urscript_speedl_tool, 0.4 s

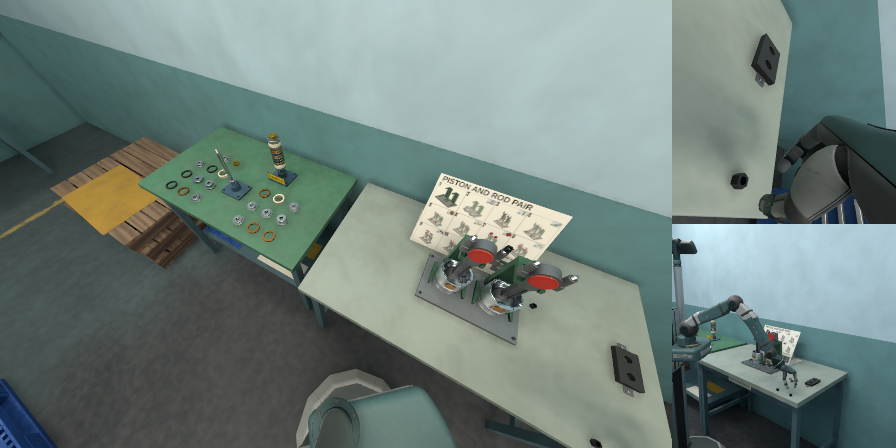R 796 774 -192, 21 91 -35, 85 0 53, 18, tips 15 23 124, 15 70 125, 6 43 74. Base. Head 79 55. Camera 842, 0 82 57, 100 0 0

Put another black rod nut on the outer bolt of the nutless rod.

speedl(in_tool([0.029, -0.002, 0.061, 0.00, 0.00, 0.00]), a=5)
rq_move(205)
set_thumb([0.000, 0.000, 0.000])
set_index([0.000, 0.000, 0.000])
set_middle([0.000, 0.000, 0.000])
set_base([0.000, 0.000, 0.000])
set_head([0.00, 0.00])
